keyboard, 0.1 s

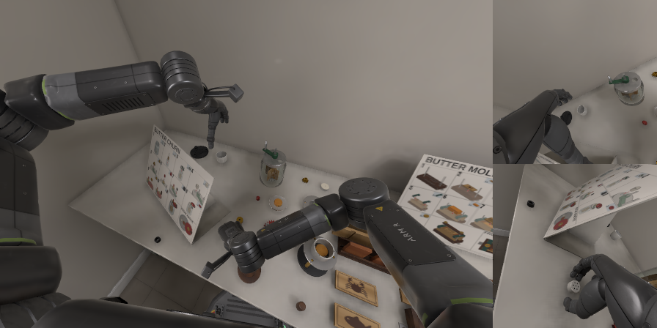R -63 630 207, 0 100 -1, -51 0 86, 40, tips 15 19 124, 23 74 125, 6 74 125, -10 40 66, -21 39 60. L -88 309 439, 0 100 0, -20 0 -98, 96, tips 15 22 118, 21 -116 118, 4 -116 120, -13 -116 116, -28 -114 95. Base. Head 7 46. Camera 651, 0 72 70, 100 0 0

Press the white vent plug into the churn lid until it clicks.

R> x9 thumb 0 3 0 index 0 -2 0 middle 0 -3 0
